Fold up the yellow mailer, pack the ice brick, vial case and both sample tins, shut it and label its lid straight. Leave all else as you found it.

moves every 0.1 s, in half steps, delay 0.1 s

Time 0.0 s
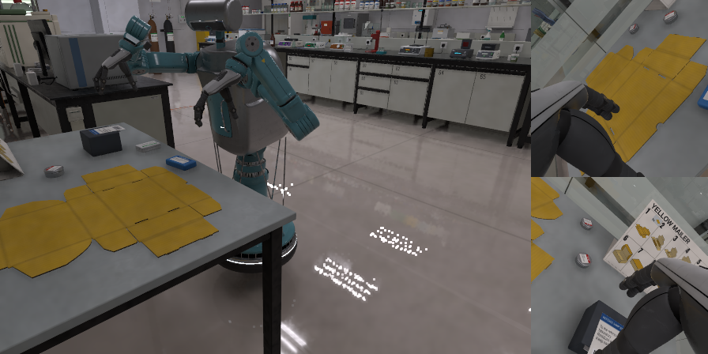C524 R368554567500600500416500446096t515488623i521606624m504606625e362538641 L463564502500600500584500554096t515512623i521394624m504394625e526573522

hold
R500496500 L500496500
R501486502e507498496 L501488502e500490500
R503474501e512492498 L503476501e502478504
R503464501e518480499 L503466501e505464504
R503458501e519468501 L501456502498500501500e509454504
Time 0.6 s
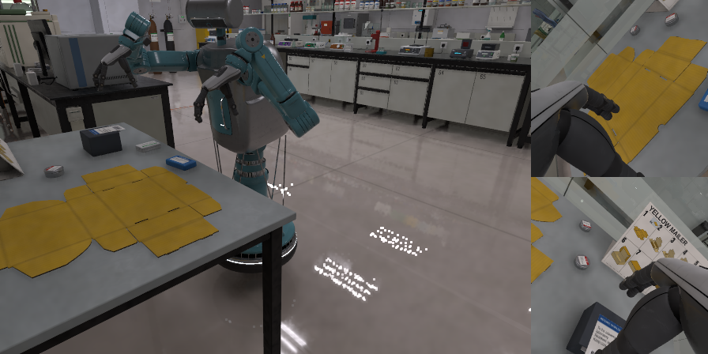C524 R368549567500600500416500446096t515488623i521606624m504606625e364537640 L463560502500600500584500554096t515512623i521394624m504394625e526570522

R501450502e519462501 L500448500e510446502
R500444500499500503500e520458499 L500444500e508442498
R500450500e518462499 L500450500e507446501
R500456500e517462502 L500456500e508452502
R500458500e515462503 L500458500e509454504
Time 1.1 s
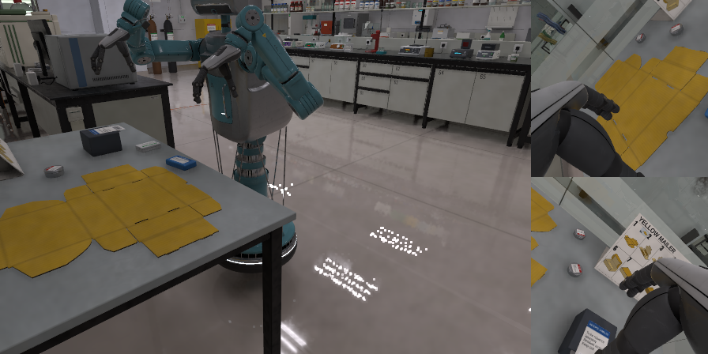C524 R368536567499600500416499446096t515488623i521606624m504606625e369527640 L463547502500600499584501554096t515512623i521394624m504394625e528556522

R500458500e515462503 L500458500e508452502
R500460500e515464503 L500460500e506456503
R500460500e515462503 L500460500e506454503
R500458500e515460503 L500456500e508452502
R500460500e514462501 L500460500e507454505
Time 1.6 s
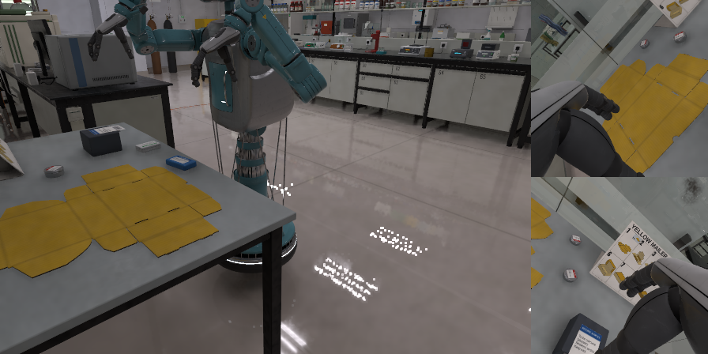C524 R368525567499600500416499446096t515488623i521606624m504606625e373516641 L463535502500600499584501554096t515512623i521394624m504394625e530543523

R499458498e514460501 L500458500e506452503
R499460498e514462501 L500460500e506454503
R500460500e514462501 L500458500e506452503
R500456500e514460501 L499456498e505450502
R498458501499500498500e513462500 L499456498e505452502
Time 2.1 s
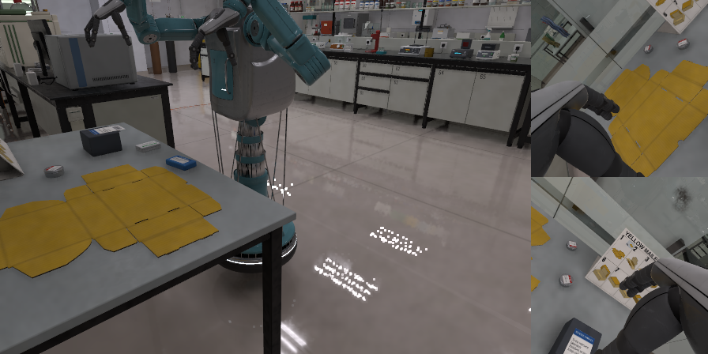C524 R368514567499600500416499446096t515488623i521606624m504606625e377506641 L463524502500600499584501553096t515512623i521394624m504394625e532530524

R499462498e513466500 L498460501e505454502
R499464498e514468497 L498464501e504458503
R500466500e514470497 L499468498502500499500e504462503
R498474501e513476500 L499474498e503468505
R497486499e512488498 L500484500e502480504
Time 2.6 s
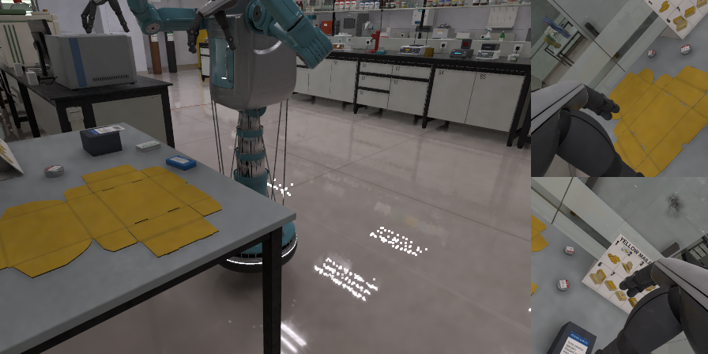C524 R368504567500600499416500446096t515488623i521606624m504606625e381497641 L463514502500600500584500554096t515512623i521394624m504394625e533518524

Re507500496 L498494501
R499500498502500499500
L499498498
hold
R501498502
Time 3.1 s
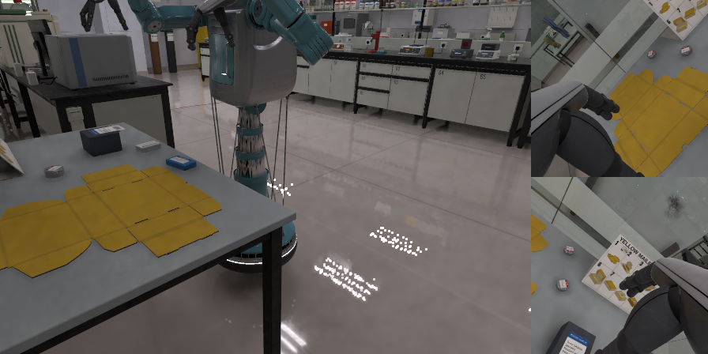C524 R368503567500600500416500446096t515488623i521606624m504606625e382495640 L462513502500600500584500553096t515512623i521394624m504394625e533515525

R498510513498494501500 L492508506500506500500
R491542550498472501500e446536572 L465542528500524500500e508506507
R486574587500452500500e418546630 L439572551500540500500e507514510
R482592607502444499500e427558652 L428584564500548500500
R485594608502442499500 L427586562500550500500
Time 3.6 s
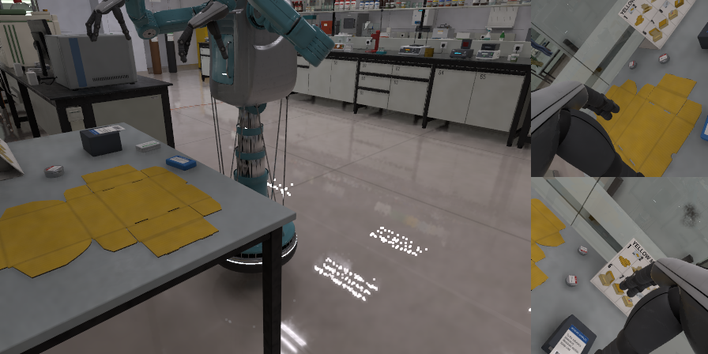C524 R366513579499600500431499428096t515488623i521606624m504606625e373502654 L454524509501600500593499536096t515512623i521394624m504394625e534517526

R487592602501442497500 L429588558501550502500
R484590602501442497500e498572635 L431586557501550502500
R482590605502442499500e510562633 L427586559499550503500
R482590607500442500500 L426586560499550503500
R485588603500442500500 L427586559501550502500
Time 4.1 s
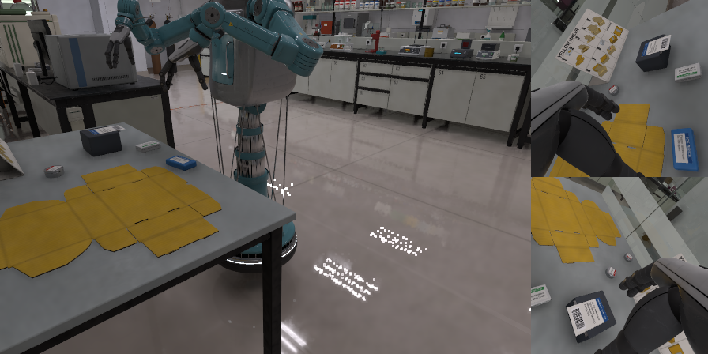C524 R362538607499600500477500403096t515488623i521606624m504606625e368520692 L435547525500600500600500490096t515512623i521394624m504394625e526524526

R484586597502446499500 L429584558500548500500
R485578590502450499500 L429584558500548500500
R487564573500460500500 L433580557501546502500
R494534540500478500500 L439572551501542502500
R499510512 L452558542499534503500
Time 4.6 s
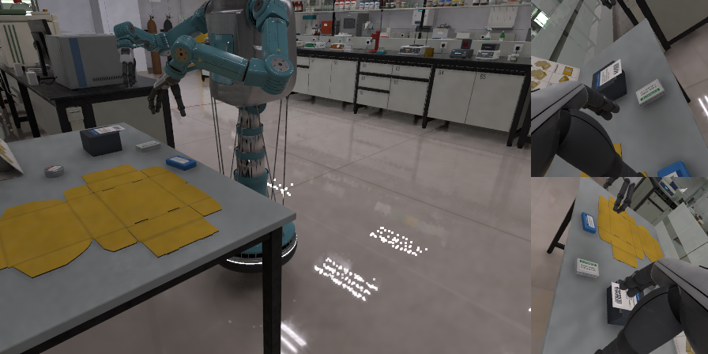C524 R358557629499600499520499402096t515488623i521606624m504606625e375525717 L417569541501600501586500449096t515512623i521394624m504394625e506538530

L474532523498518501500
L492510506
L502500499500500500500
hold
hold
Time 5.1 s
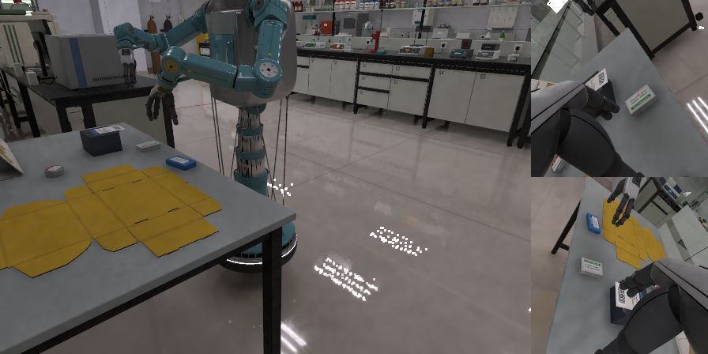C524 R358558630499600500521500402096t515488623i521606624m504606625e375525718 L412575545500600500579500439096t515512623i521394624m504394625e498541533

B501501500
B503505501
B507512503
B512521504
L500502496 B517529506
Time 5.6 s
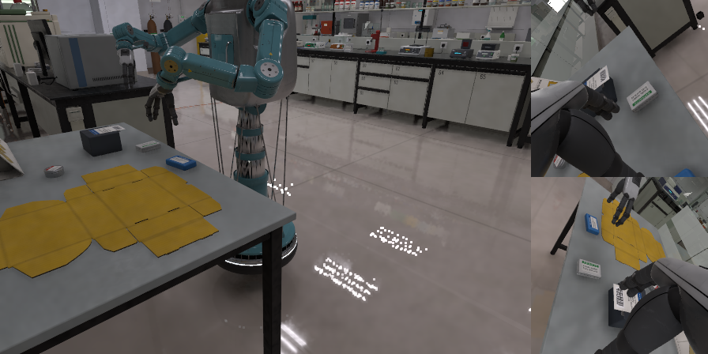C524 R358558626499600499521500402096t515488623i521606624m504606625e375525715 L412575541500600500580500439096t515512623i521394624m504394625e499541530

B521535507
B524541509
B527546510
B530551511
B532555511
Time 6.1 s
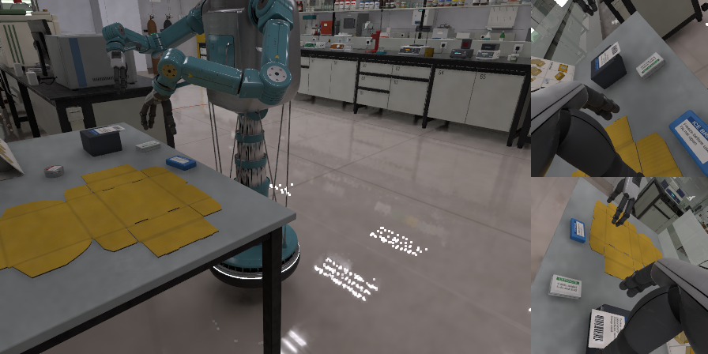C524 R360558596499600500524500403096t515488623i521606624m504606625e374525688 L417575513500600500581500442096t515512623i521394624m504394625e503541507

B533557512
B534558512
R500500500 B535559512
B534559512
B533557512
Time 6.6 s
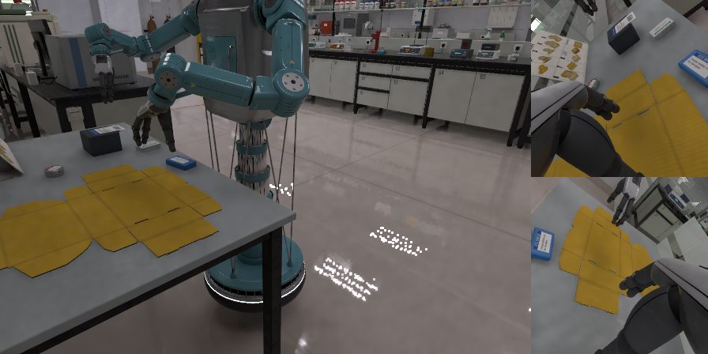C524 R364558553499600500529500404096t515488623i521606624m504606625e374525647 L425575473500600500584500446096t515512623i521394624m504394625e511541472

B531554512
B529550511
B527545509
B524540508
B520534507
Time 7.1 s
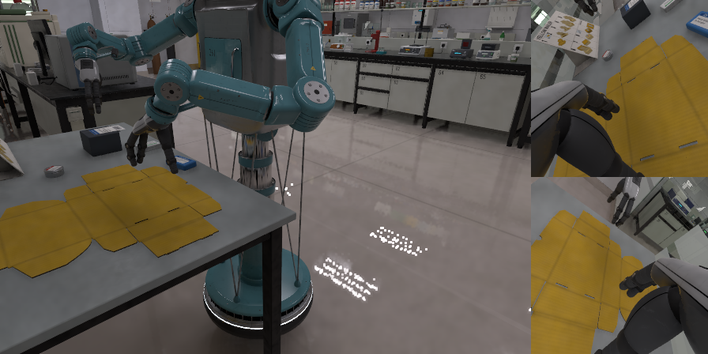C524 R370558516499600500533500405096t515488623i521606624m504606625e376525609 L434575438500600500586500449096t515512623i521394624m504394625e520541440

B515527506
B511519504
B507511503
hold
hold
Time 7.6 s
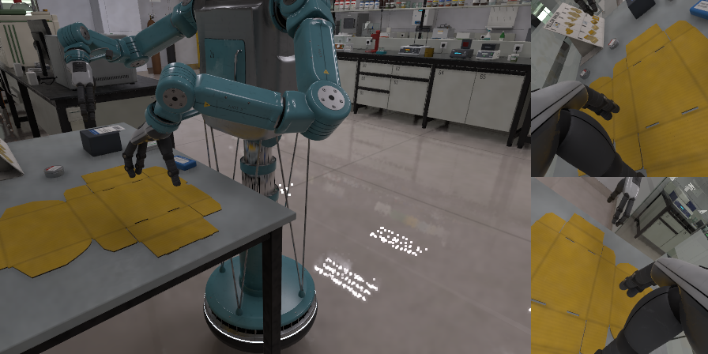C524 R373558501499600500534500406096t515488623i521606624m504606625e377525591 L438575424500600500587500451096t515512623i521394624m504394625e525541425

hold
hold
hold
E497500
E479502
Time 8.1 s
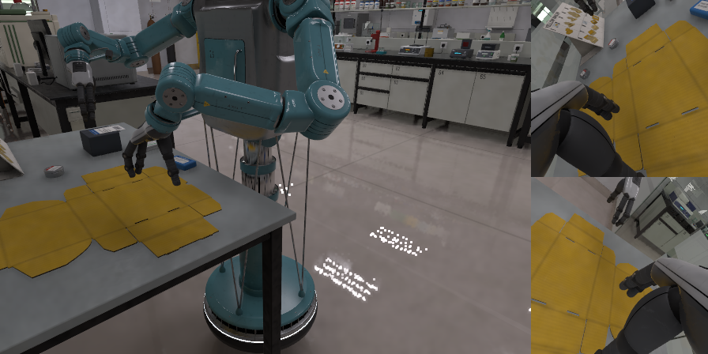C524 R373558502499600500534500406096t515488623i521606624m504606625e377525591 L438575425500600500587500451096t515512623i521394624m504394625e525541425

E449504
E419507
E403508
E409508
E436505
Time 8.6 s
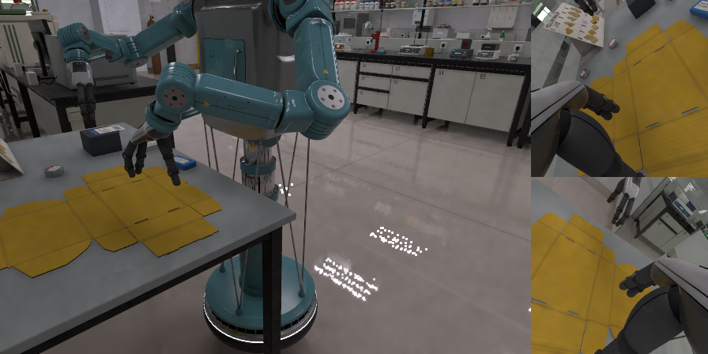C524 R373558502499600500534500406096t515488623i521606624m504606625e377525591 L438575425500600500587500451096t515512623i521394624m504394625e525541425

hold
hold
hold
hold
hold
hold
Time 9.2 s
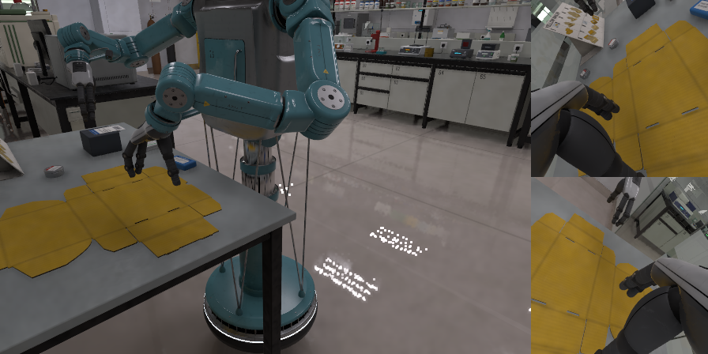C524 R373558502499600500534500406096t515488623i521606624m504606625e377525591 L438575425500600500587500451096t515512623i521394624m504394625e525541425

R484546488485488503500t500501500i500499500m500499500 L480536480501518520500t500499500i500501500m500501500
R466592476469474502500t500506501i500494501m500493500 L462572462502534541500t500494501i500506501m500507500
R459612470463470503500t500511501i500489501m500488500 L455588454502538549500t500489501i500511501m500512500
R459606470464472506500t500515501i500486501m500488500 L457584452501536548500t500485501i500514501m500512500
R466596476468474507500t500513500i500488500m500488500 L463570460499530541500t500487500i500512500m500512500
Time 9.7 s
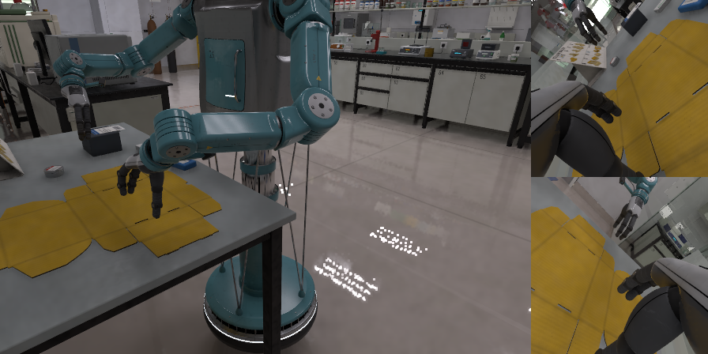C524 R366575496500598479550482415085t515497624i521596626m504597625e381532590 L429589418473596505571523433085t515503624i521404626m504403625e521545429

R470582480474478506500t500512500i500489500m500488500 L471556470498524530500t500488500i500511500m500512500
R472574481475480505500t500512500i500489500m500488500 L477546475498520524500t500487500i500511500m500512500
R473570482478482505500t500513500i500488500m500488500 L486528485498512517500t500487500i500512500m500512500
R475566483479482506500t500511500i500488500m500488500 Lt500489500i500512500m500512500
R484544488485488505500t500509500i500488500m500488500 Lt500491500i500512500m500512500
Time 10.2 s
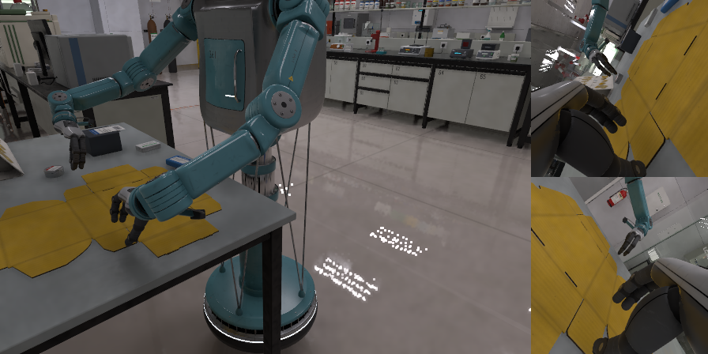C524 R358596490503590456565465433047t515516624i521577626m504578625e386542574 L422600412452587512550538422046t515483624i521423626m504422625e501543431

R494520495t500509500i500487500m500488500 L501502498t500491500i500513500m500512500
Rt500510500i500494500m500490500 Lt500490500i500506500m500510500
R499502502500500500500t500509500i500494500m500495500 Lt500494500i500506500m500505500
R499502502t500504500m500497500 Lt500496500m500503500
Rt500501499i500497499 Lt500498499i500503499
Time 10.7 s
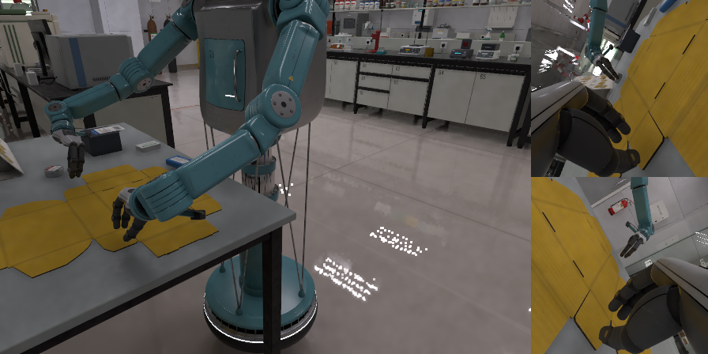C524 R357600488504587451569462438019t515530625i521564626m504564625e387541565 L422600412453587512550538422020t515471625i521436626m504436625e501543431

Rt500501500i500499500 Lt500500499i500501500
R500510500 L500510500t500498500
R501528498 L499528502
R503536497 L496536502
R503534497 L497534503
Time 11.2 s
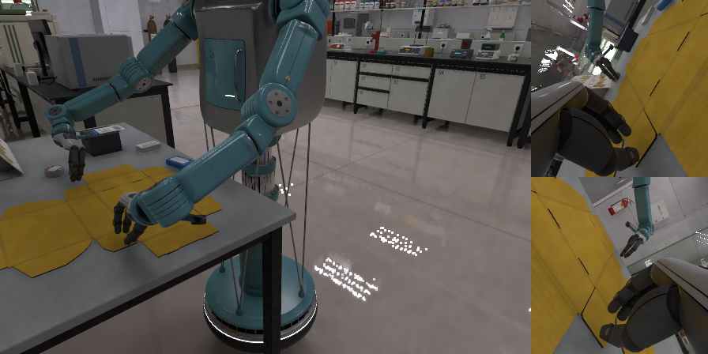C524 R357604488504587451569462438016t515531625i521562626m504563625e387541563 L422604412453587512550538422016t515469624i521438626m504437625e499542431

R504522495 L495522506
R508508491 L494510510
R512506486 L491506513
R512506486 L490506515t501502501
R512502489 L490502512
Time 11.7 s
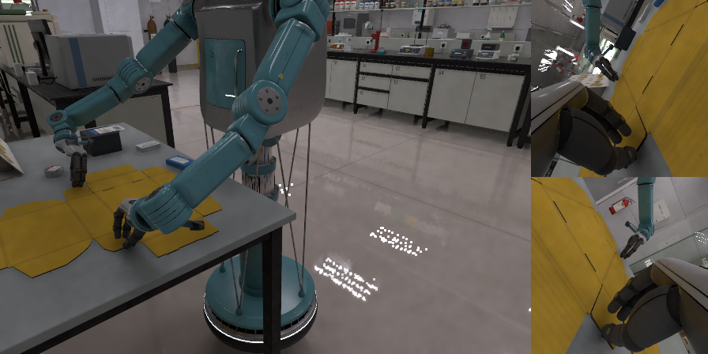C524 R358607486503587451569463438015t514533624i521562626m504563625e388541558 L420607414453587511550537422014t514467624i521438626m504437625e494541432

R508498494t502499500 L493498508501502498500t502502501
R505488494497498497500 L495488506504502501500t502501500
R505474494495498496500 L495472506505502504500
R508460494494498495500t502504500 L495462509506502505500t501497499
R511458491494496495500t501506499 L492458512506504505500
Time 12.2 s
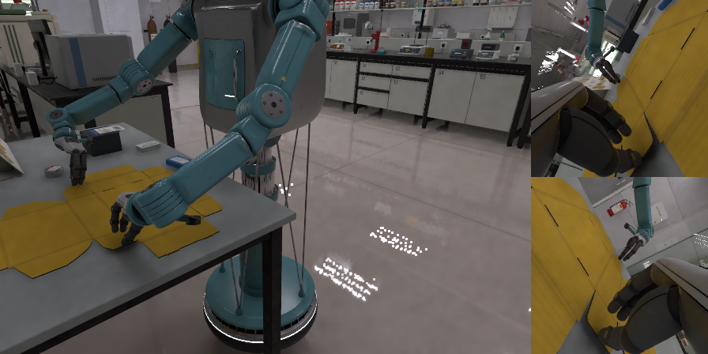C524 R360603485505587450569461439020t515527625i521562626m504562625e388542560 L419603415452587513549539422021t516474625i521438626m504437625e496543433

R512462486494496495500t501507499 L488462516508504507500t500493499
R516464482492496493500t501509498 L484464518508502507500t500492498
R521468479492498493500t500510498 L480468523508502507500t500489498
R525472471494498492500t500512498 L477474527508504507500t500488497
R527482468494496492500t501512497e502500491 L473484532508504507500t501487497
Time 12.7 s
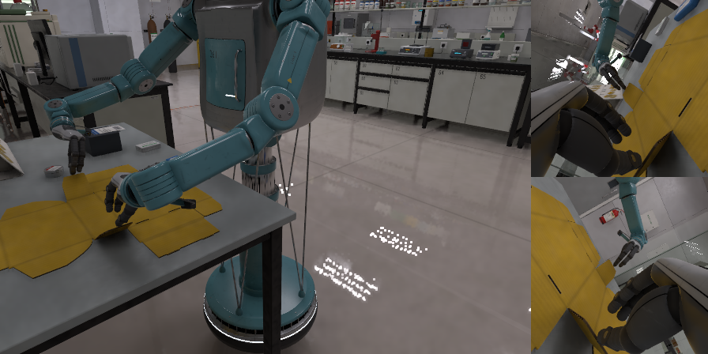C524 R363593482509584446568455442021t515526625i521562626m504562625e388543564 L416593418448584518546545423022t515475625i521438626m504437625e500544433

R531494464492496493500t501512497 L469494536509504505500t501487497
R533508462494496495500t502508498 L467508538507504504500
R533514462495496493500t503500501 L470514538507502504500t503500501
R532516466495496493500t504493503 L474516536507502504500t504507503
R530518471495498493500t505488504 L477518533507502504500t505511505
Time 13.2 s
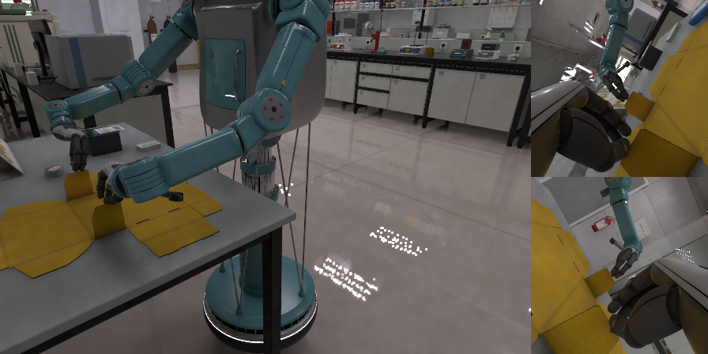C524 R370590472515580442567449447001t513546620i521562626m504562625e389543561 L408590427445580524542552425002t512455620i521438626m504437625e496545436

R529520472497498495500t505485505 L477522533506502502500t506514505
R528524474t506482506 L477524533t506517506
R525528474t506481506 L480528530t507519506
R525520471t502490502 L475522529t503513503
R525522474t500496500 L478524526t501507501
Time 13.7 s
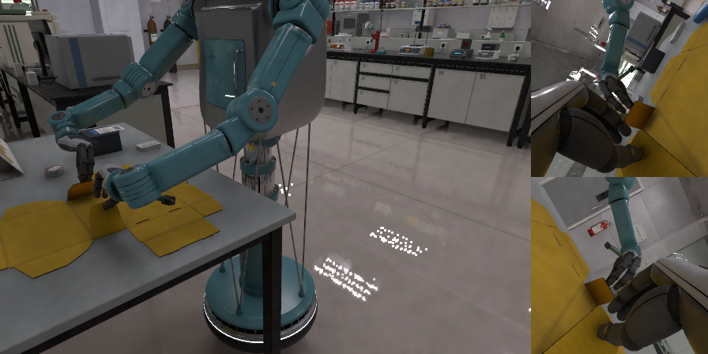C524 R377595465518578440566446449019t518528626i521562626m504562625e393545553 L402595435444578528540555426018t518471626i521438626m504438625e490546440

R521528479t499499500 L482528524t499503500
R514532481t498501500 L484532518t498500499
R510534485t498503499 L488532511t498497499
R509528489t498503499 L492524509t498496498e440448499
R505516497500500500500t499504499 Lt498496499e469470500
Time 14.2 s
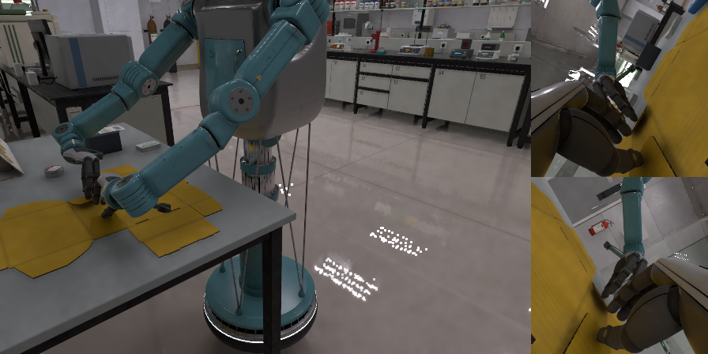C524 R381603460518578440566446449020t516528625i521562626m504562625e396542542 L398602440444578528540555426021t517474625i521438626m504438625e480541443

Rt499502499 L500502503t499497499
Rt500501500 Lt499497499
R501500498 L502502501
R498498499
R493484505 L504488493500500500500t500499500
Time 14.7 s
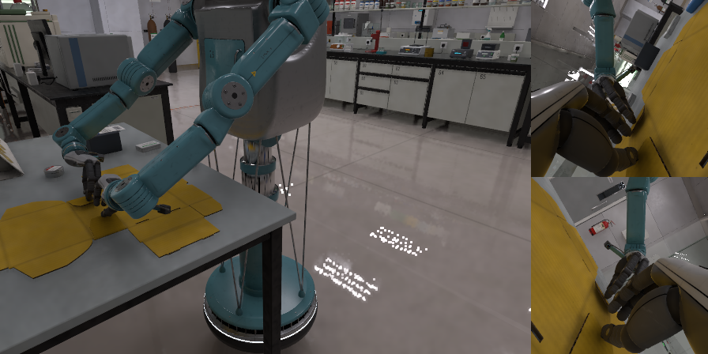C524 R382603459518578440566446449016t515532624i521562626m504562625e396539538 L398603441444578528540555426015t515468624i521438626m504438625e477538443

R491468511 L507470485
R490460518 L512460486
R482458524 L521458479e551520481
R473458532 L527460468e546508474
R465464538500500500500 L532464459500500500500t500501501e539504476
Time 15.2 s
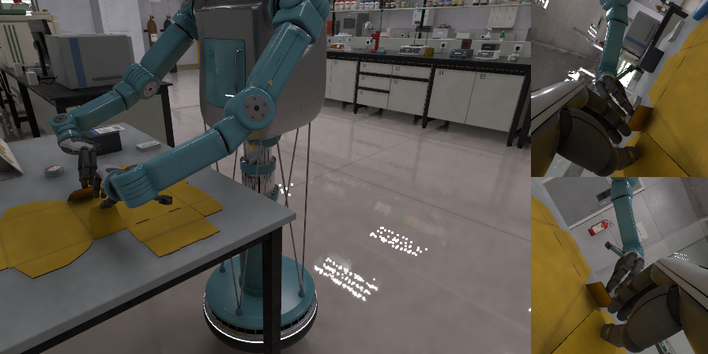C524 R378595464517578440567446448016t515532624i521562626m504562625e395545551 L401594436444578527540554426015t515468624i521438626m504438625e488545441

R462470544503502503500e475494547 L537468458497500497500e537502479
R463464542505502504500e475490550 L537466458495498496500
R470462538505502504500e479490543 L531464464495498496500
R483476523e489494525 L520476477
R493492508
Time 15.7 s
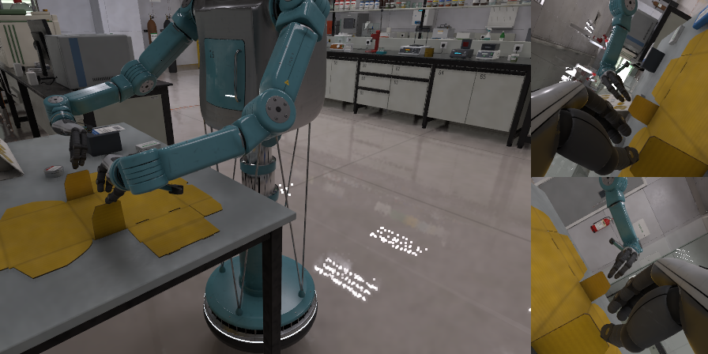C524 R369585474514581442567450446016t515532624i521562626m504562625e389543563 L410585426446581524542551425016t515469625i521438626m504438625e499546435

hold
hold
hold
hold
R530508539504500498500 L543508524501500496500
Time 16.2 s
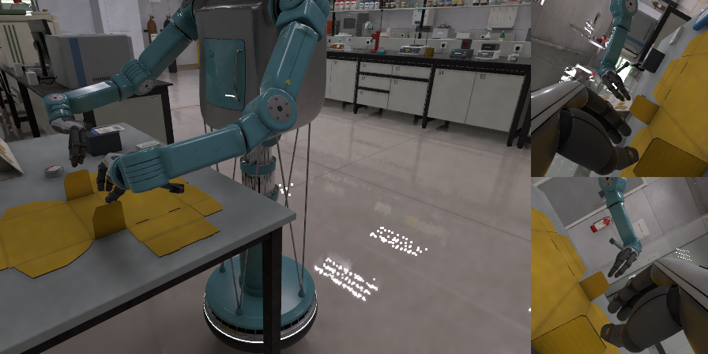C524 R369585474514580442567449446016t515532624i521562626m504562625e388543564 L410585426446580524542551425016t515469625i521438626m504438625e499545434

R563516578510500495500 L589514550502498489500
R580518600512500495500 L612518562503498487500
R578518599512500495500e526508620 L611518561503500487500
R571524598514500493500e525494612 L609526554506500484500
R568528598516500490500 L610528550507500482500
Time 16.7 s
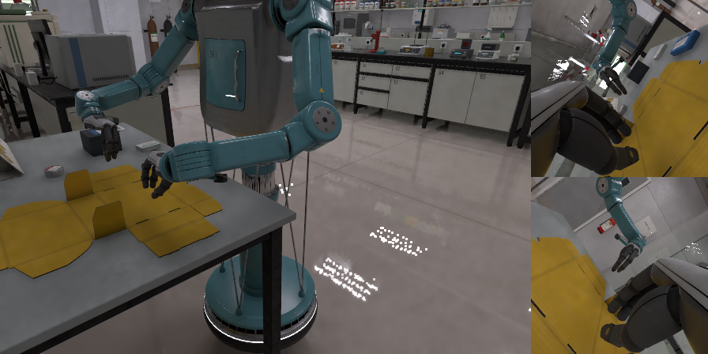C524 R385589496517585450565453441016t515532624i521562626m504562625e394547588 L434589439454585525548547426016t515469625i521438626m504438625e524553438

R561528598519502490500 L608528543506500481500
R551532594521502491500 L603532533505500478500
R532536580522500490500 L586536516507498477500
R513536564522500490500 L567534499507498477500
R503524537514500493500 L536522494506500484500
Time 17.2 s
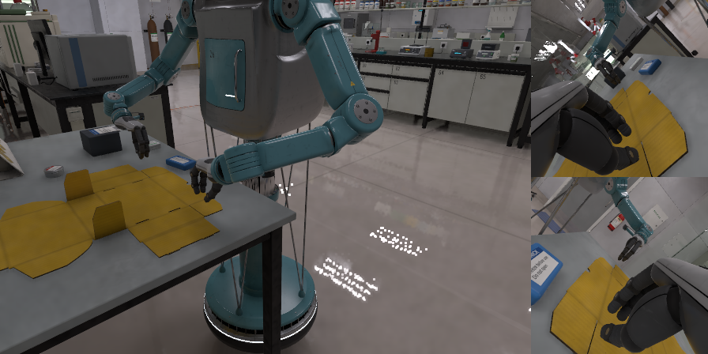C524 R398598520523591466560459432016t515532624i521562626m504562625e400542610 L461598447470591529558541429016t515469625i521438626m504438625e548551443

R500508513505500497500 L513510498
hold
L500500500
R500504500 L500502500
R501520498 L499518502
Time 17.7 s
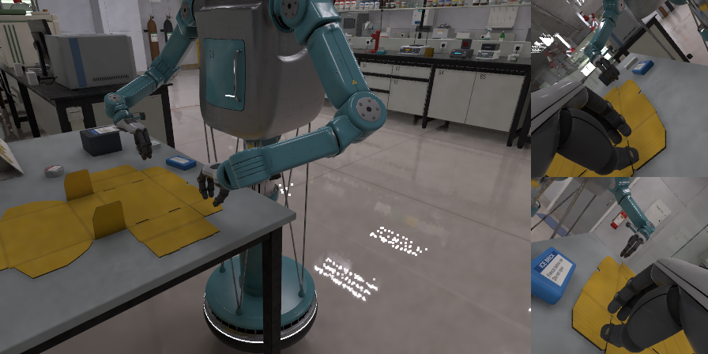C524 R399600523525592470559461430016t515532624i521562626m504562625e400541611 L464600446475592530559539430016t515469625i521438626m504438625e549550443

R503534497 L497534503
R503536497 L497536503
R503530497 L497530503
R507516492 L495518506
R509506489 L491506511
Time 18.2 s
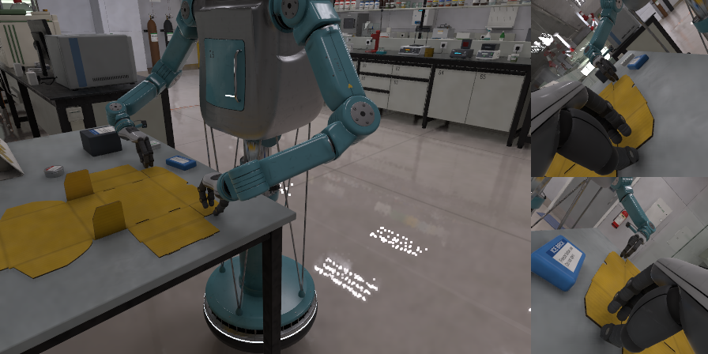C524 R399607523526592470559460430015t515533624i521562626m504562625e402545608 L463607447475592531559540430015t515468624i521438626m504438625e547552444

R512504486 L488504514
R510504488 L488502514
R508500491t500498501 L492500509t500502500
R508494494 L496494507502500501500
R507480495495500496500 L496482507503500503500
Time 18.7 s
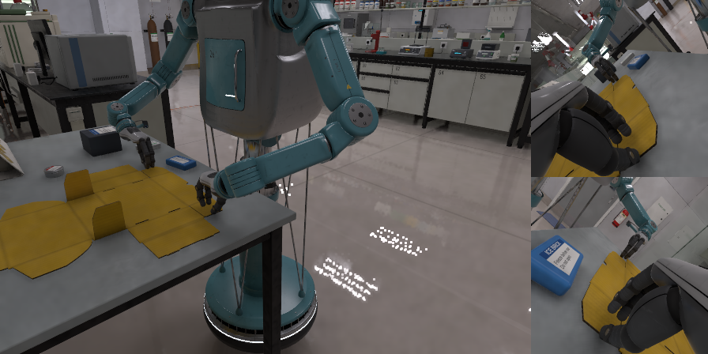C524 R401607520525592470560461430018t515530625i521562626m504562625e402546607 L462607449475592530560539430018t515471625i521438626m504438625e546553445

R505468494494500495500e493488508 L495466506506500505500
R508460491494500495500t500505499e491488508 L493458508508500507500t500495499
R510460488492500493500 L490460512508500507500
R514462483492500493500t500508498 L486464517506500505500t500492499
R517464480492498493500t501510498 L483466520508500507500t500490499
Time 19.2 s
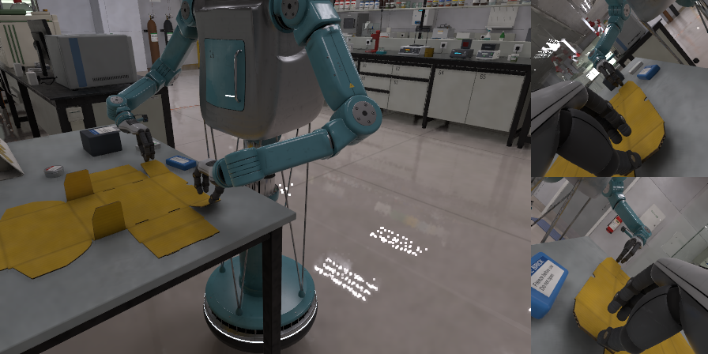C524 R403598519528590466558456431023t515525626i521562626m504562625e401543610 L460598451471590534558544432022t515475625i521438626m504438625e548552445

R521470476492498493500t501512497 L481470526508500507500t500488498
R525476471492500493500t501513497 L475476529509500505500t501487497
R529486467492500493500t501515497 L471486533509502505500t501485497
R534498463492500491500t500514497 L470498538509502508500t501486497
R534510463492500491500 L469510539508500507500t500493499
